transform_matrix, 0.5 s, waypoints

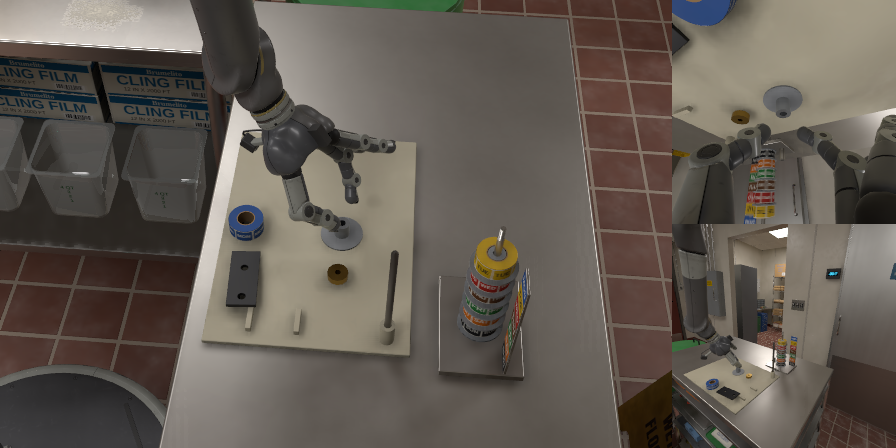R 606 -83 77, 37 -41 -83, 80 59 6, 34, tips 0 -30 176, 30 123 158, 0 28 178, -30 121 160. Base. Camera 233 -884 1137, 26 57 -78, 91 -41 1
matrix: -0.470 0.802 0.369 0.606 0.692 0.594 -0.410 -0.083 -0.548 0.062 -0.834 0.077; gripper: 0.034; thumb: 0.000 -0.030 0.176; index: 0.030 0.123 0.158; middle: 0.000 0.028 0.178; ring: -0.030 0.121 0.160
base: 0.000 0.000 0.000

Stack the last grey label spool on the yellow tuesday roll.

matrix: -0.475 0.802 0.362 0.606 0.693 0.594 -0.408 -0.084 -0.542 0.057 -0.838 0.051; thumb: 0.000 -0.028 0.176; index: 0.030 0.125 0.157; middle: 0.000 0.026 0.178; ring: -0.030 0.125 0.156
